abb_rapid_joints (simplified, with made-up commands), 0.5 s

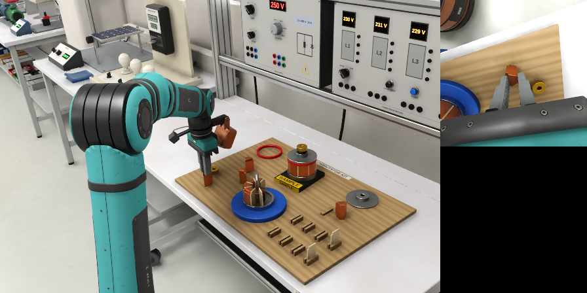R joints -53 9 106 0 64 48, 461 527 69, 0 1 -100, -8 100 1, 17. Camera 30 -612 796, 35 81 -47, 90 -44 -9
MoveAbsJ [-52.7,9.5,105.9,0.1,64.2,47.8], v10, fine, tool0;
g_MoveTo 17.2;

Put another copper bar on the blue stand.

MoveAbsJ [-51.5,7.5,104.9,0.1,67.1,49.8], v20, fine, tool0;
g_MoveTo 0.0;
